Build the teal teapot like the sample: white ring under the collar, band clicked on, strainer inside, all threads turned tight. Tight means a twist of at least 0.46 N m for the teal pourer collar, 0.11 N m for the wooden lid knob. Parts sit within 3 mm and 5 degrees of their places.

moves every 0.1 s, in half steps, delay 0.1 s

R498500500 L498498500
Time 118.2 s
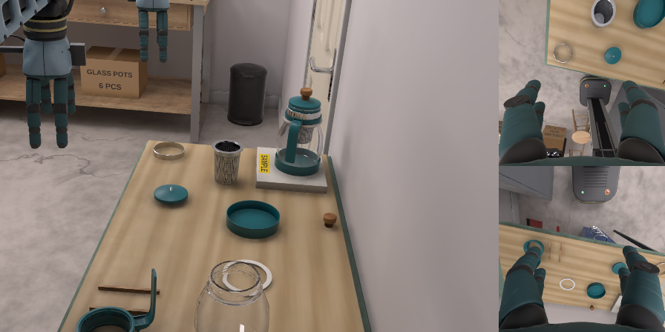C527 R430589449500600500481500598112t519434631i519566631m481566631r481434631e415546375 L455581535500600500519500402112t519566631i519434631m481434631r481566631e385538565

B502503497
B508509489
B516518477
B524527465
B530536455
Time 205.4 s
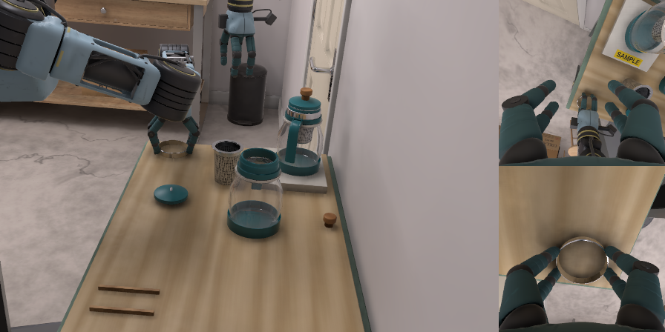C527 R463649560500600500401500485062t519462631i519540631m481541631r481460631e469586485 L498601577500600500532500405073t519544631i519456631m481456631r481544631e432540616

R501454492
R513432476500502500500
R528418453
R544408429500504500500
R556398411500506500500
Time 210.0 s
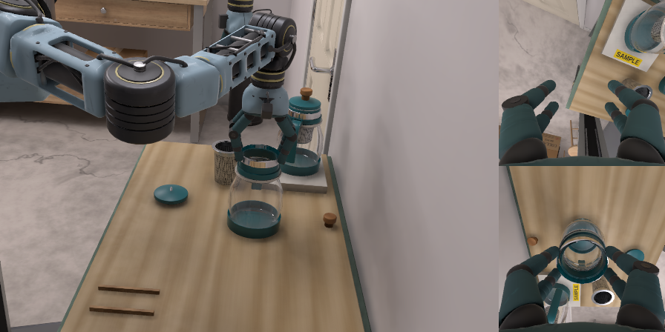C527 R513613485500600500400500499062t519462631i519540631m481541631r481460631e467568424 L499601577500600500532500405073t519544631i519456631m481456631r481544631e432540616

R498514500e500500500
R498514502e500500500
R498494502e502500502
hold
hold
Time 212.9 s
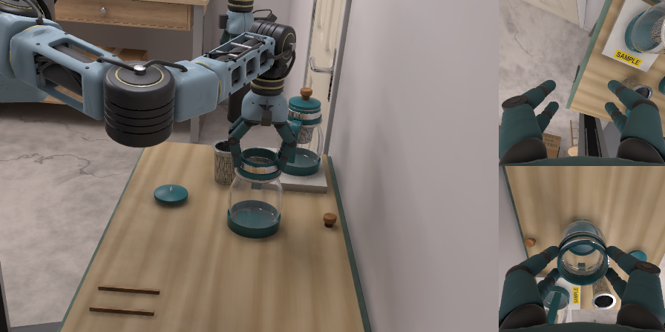C527 R513616485500600500400500499069t520459630i519544631m481544631r481458631e467569424 L499601577500600500532500405073t519544631i519456631m481456631r481544631e432540616

Rt499494501r500495500
Rt499498501i500501500m500500499r500498500
Ri500499500m500498500
Rt500501500
R495482505
R492452513
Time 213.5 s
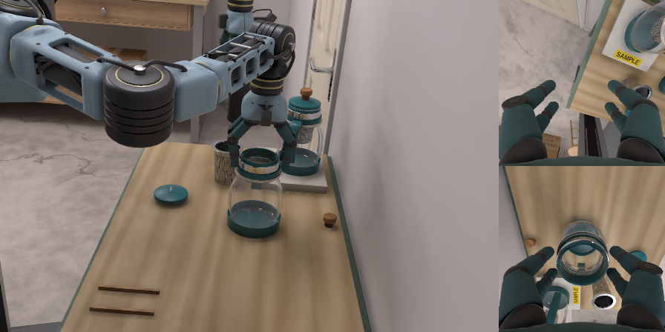C527 R513616484500600500400500499077t519454631i519547631m481546631r481454631e467569423 L499601577500600500532500405073t519544631i519456631m481456631r481544631e432540616

R482432542
R466434586
R453458625
R444490650
R441524654e539512606
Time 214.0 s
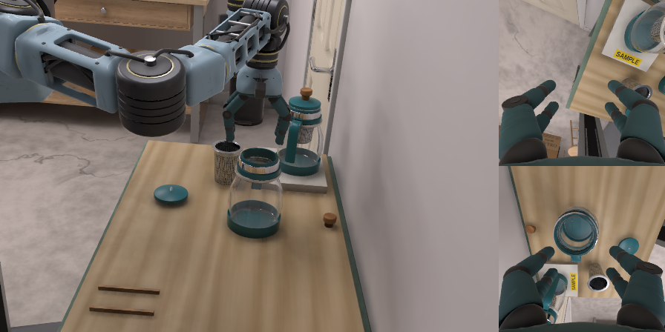C527 R508606498500600500400500499076t519454631i519546631m481546631r481454631e473567435 L499601577500600500532500405073t519544631i519456631m481456631r481544631e432540616

R442554646502500500500
R449566626t500505500i500495500m500495500r500505500
R459564599
R471546567t500505500i500495500m500495500r500505500
R483528536t500505500i500495500m500495500r500505500
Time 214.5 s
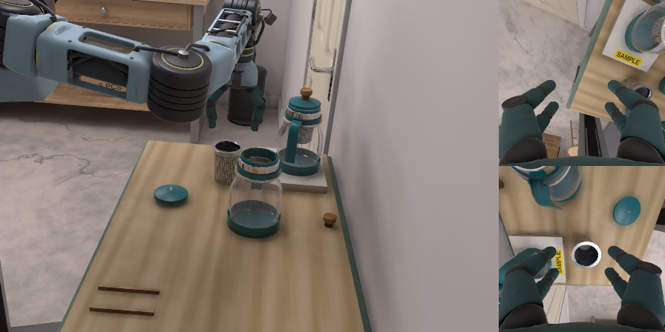C527 R498616525500600499400500499069t519458631i519543631m481542631r481457631e477572453 L499601577500600500532500405073t519544631i519456631m481456631r481544631e432540616

Rt500505500i500495500m500495500r500505500
Rt500504500i500493500m500493500r500507500
Rt500517497i500474495m500474495r500526495
Rt500506499i500491499m500491499r500509499
Rt500496500i500505500m500506500r500495500
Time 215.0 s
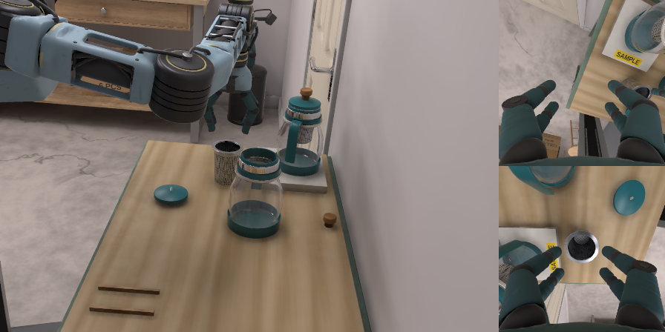C527 R497618528500600500400500499039t519471630i519526630m481526630r481474630e477572454 L499601577500600500532500405073t519544631i519456631m481456631r481544631e432540616

Rm500513502
R498498498t500494501i500509501r500491501
R501500496
hold
hold
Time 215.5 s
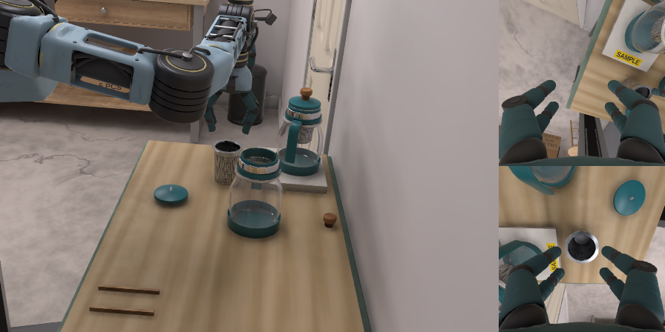C527 R497618528500600500400500499056t519463631i519536631m481536631r481464631e477573454 L499601577500600500532500405073t519544631i519456631m481456631r481544631e432540616

hold
hold
R496522497
R497542496
R497552496
R499546496
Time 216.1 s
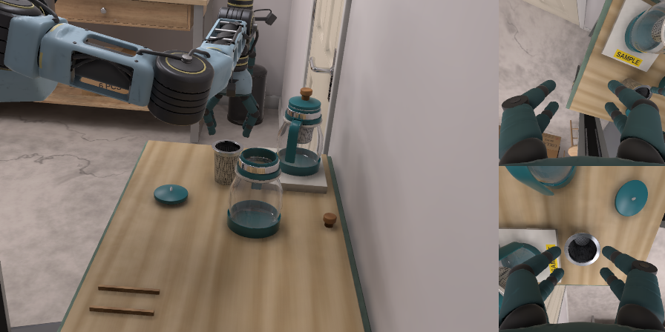C527 R497623527500600500400500499057t519463631i519536631m481536631r481464631e477575454 L499601577500600500532500405073t519544631i519456631m481456631r481544631e432540616

R498536498
R498530500
R498518500
hold
hold
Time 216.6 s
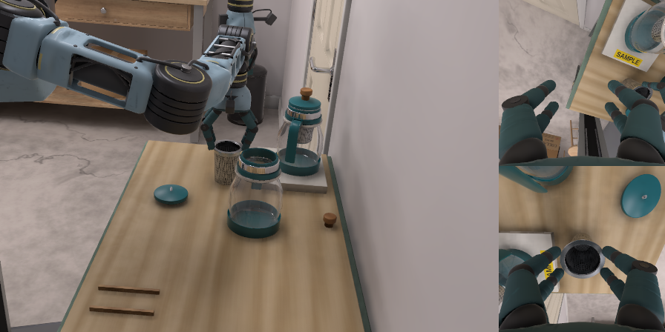C527 R497629527500600500400500499057t519463631i519536631m481537631r481464631e476577453 L499601577500600500532500405073t519544631i519456631m481456631r481544631e432540616

hold
Rt500505500i500495500
hold
Rt500501500i500500501
Rt500503499i500494499m500492499r500508499
Rt500505499i500491499m500490499r500510499
hold
Rt500506500i500491499m500490499r500509499
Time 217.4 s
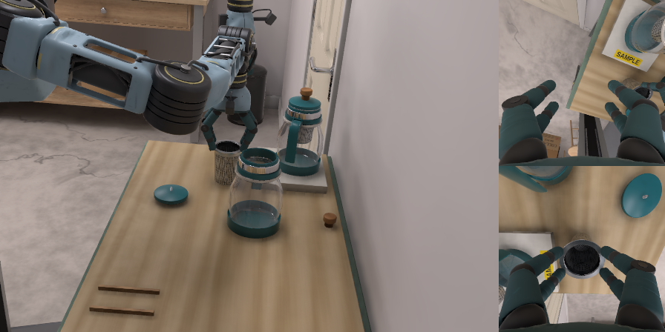C527 R497629527500600500400500499047t519468630i519531631m481533631r481469630e476577453 L498601577500600500532500405073t519544631i519456631m481456631r481544631e432540616

Rt500507500i500490499m500490499r500509499
Ri500490499m500491499r500510499
Rt500507499i500489498m500489498r500512498
Ri500487498m500488498r500513498
Rt500508498i500486497m500486497r500514497
R498502500t500509498i500485497m500485497r500516497
R498500500
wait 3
R498496498
R498490498
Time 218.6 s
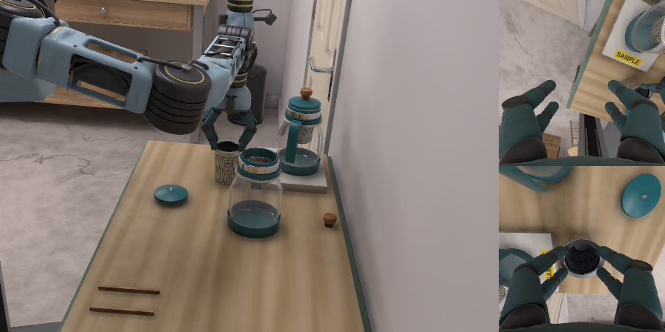C527 R497629527500600500400500499043t519471631i519530631m481530631r481470631e476577453 L499601577500600500532500405073t519544631i519456631m481456631r481544631e432540616

R498474498
R499456496
R502432482
R508410467
R515390449
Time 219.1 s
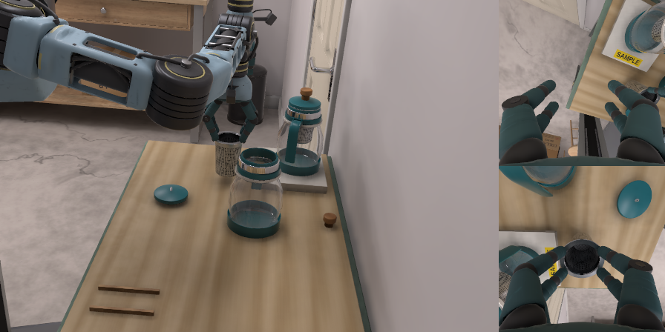C527 R498619525500600500400500499043t519471631i519530631m481530631r481470631e477573452 L499601577500600500532500405073t519544631i519456631m481456631r481544631e432540616

R521374436e503430460
R524366428e500408454
R526364423e493400449 Le504502497
R530376409e484408441
R534396392e473428430
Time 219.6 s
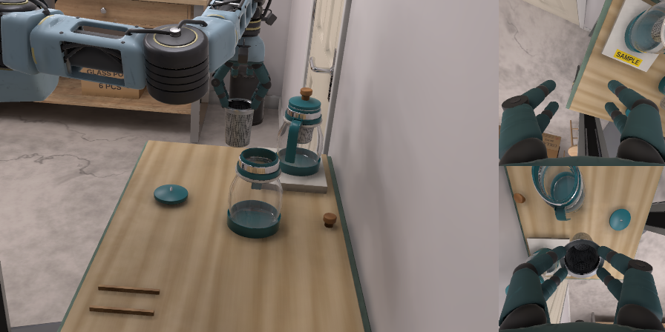C527 R503594511500600501400500499043t519471631i519530631m481530631r481470631e476557441 L499601577500600500532500405073t519544631i519456631m481456631r481544631e432540616

R540434376e469458427
R543470371e464486423
R539498384
R530510409
R517510446
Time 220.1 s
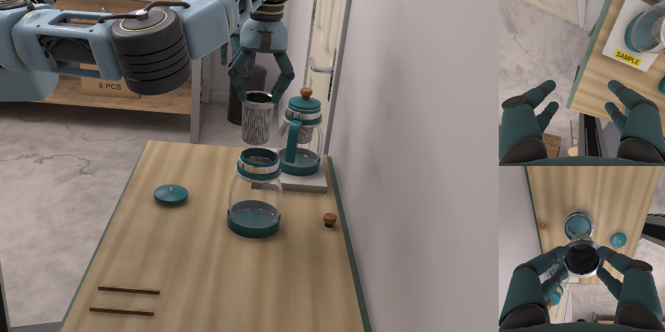C527 R511586487500600501400500499043t519471631i519530631m481530631r481470631e469553426 L499601577500600500532500405073t519544631i519456631m481456631r481544631e432540616

R505506474
hold
hold
hold
hold
hold
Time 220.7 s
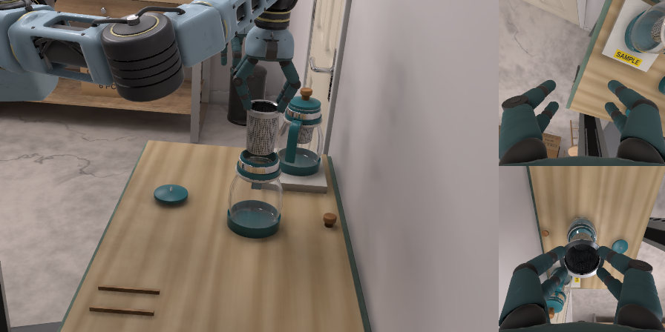C527 R512587484500600500400500499043t519471631i519530631m481530631r481470631e468553425 L499601577500600500532500405073t519544631i519456631m481456631r481544631e432540616

R498498502
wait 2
R497508504
R497520504
R497528504
R498534502
R498540502
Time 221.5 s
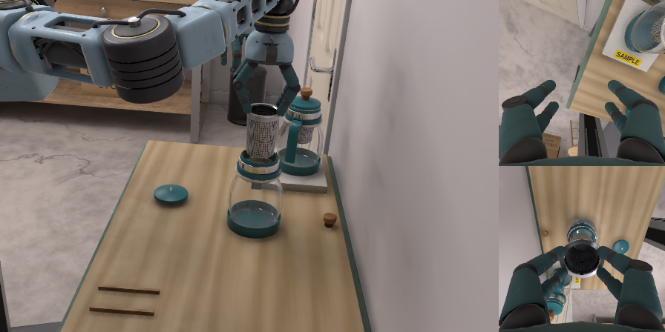C527 R513590485500600500400500499043t519471631i519530631m481530631r481470631e468555425 L499601577500600500532500405073t519544631i519456631m481456631r481544631e432540616

R498548502
R498554502
R498558502
R498560502
R498558500
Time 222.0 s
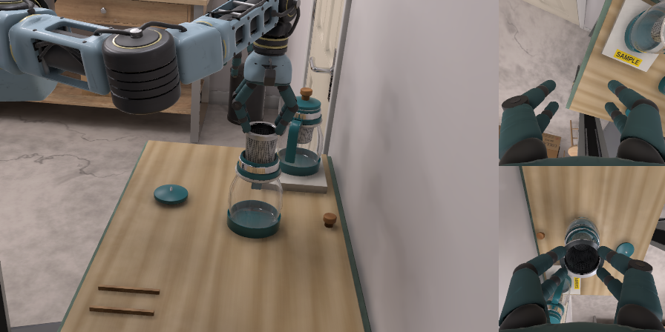C527 R513601485500600500400500499043t519471631i519530631m481530631r481470631e468559424 L499601577500600500532500405073t519544631i519456631m481456631r481544631e432540616

R496550499
R496538499
R496528499
R498522502
R498514502
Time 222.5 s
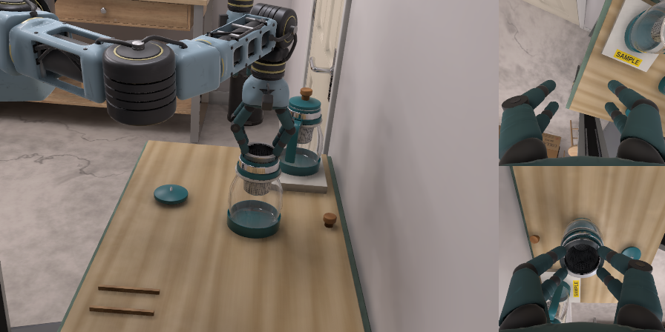C527 R513610485500600500400500499043t519471631i519530631m481530631r481470631e467562423 L499601577500600500532500405073t519544631i519456631m481456631r481544631e432540616

hold
hold
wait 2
Rt499505499i500490498m500490498r500511498
Rt499497500i500501500m500499500r500501500
Rt499492500i500508500m500507500r500493500
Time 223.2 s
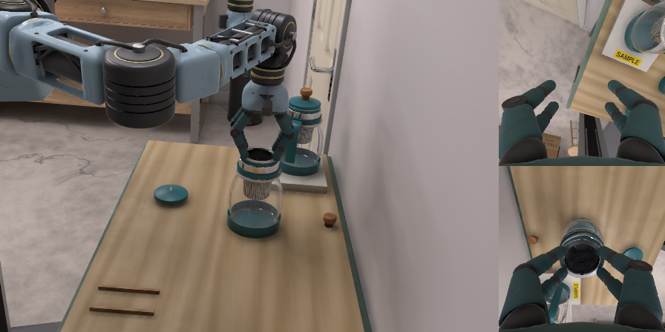C527 R513612485500600500400500499043t519471631i519530631m481531631r481470631e467562423 L499601577500600500532500405073t519544631i519456631m481456631r481544631e432540616

Rt500491500i500509500m500508500r500492500
Rr500492500
Rr500496500
Ri500501500
hold
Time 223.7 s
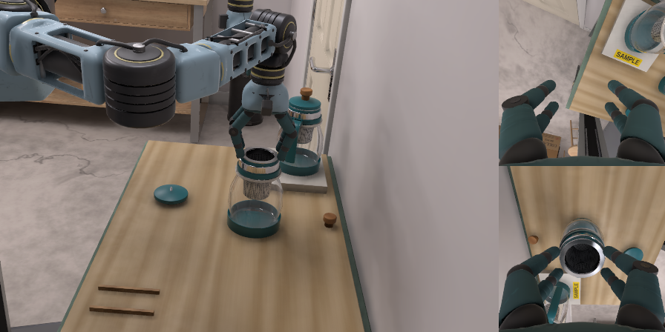C527 R513612485500600500400500499060t519462631i519538631m481538631r481462631e467562423 L499601577500600500532500405073t519544631i519456631m481456631r481544631e432540616

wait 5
R498496500
R496478499
R492458503t500495500i500505500m500505500r500495500e504480503
R462444515
R425444533
R389462546
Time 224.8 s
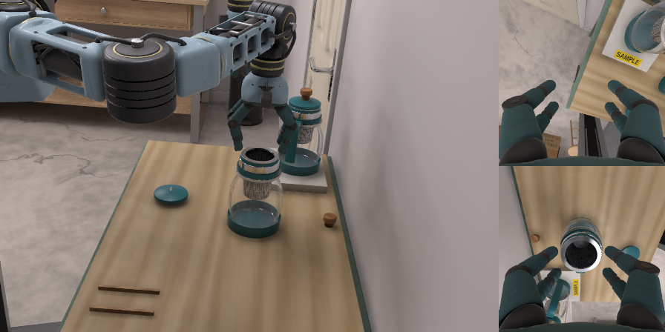C527 R508604487500600500400500499069t519457631i519542631m481542631r481458631e467559422 L499601577500600500532500405073t519544631i519456631m481456631r481544631e432540616

R370488555
R370530555
R380570551
R395606545500500502500
R408624538e508544517
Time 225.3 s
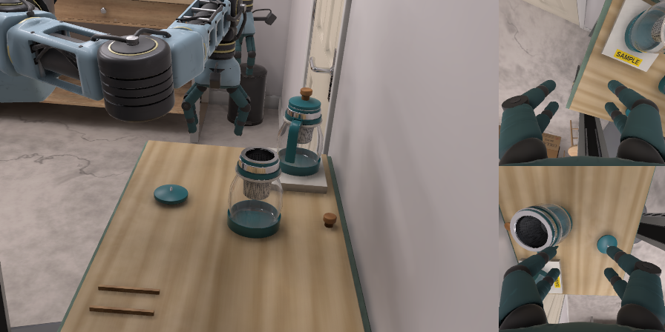C527 R487608496501600500400501500070t519457631i519543631m481543631r481457631e467562423 L498601577500600500532500405073t519544631i519456631m481456631r481544631e432540616

R417630535e509548523
R423624530e507550523
R436602526e507544523
R451574518
R470544510
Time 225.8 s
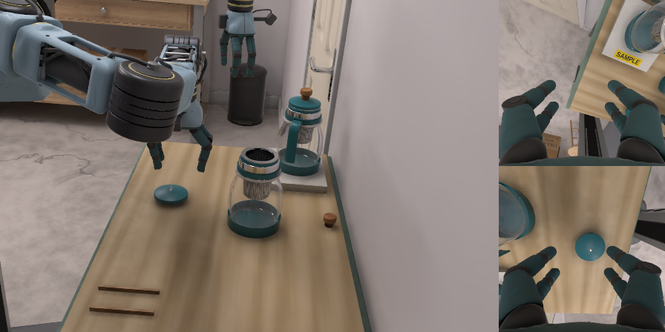C527 R471633503500600499400500500070t519457631i519543631m481543631r481457631e469571427 L499601577500600500532500405073t519544631i519456631m481456631r481544631e432540616

hold
hold
hold
hold
R498524500
R498548500
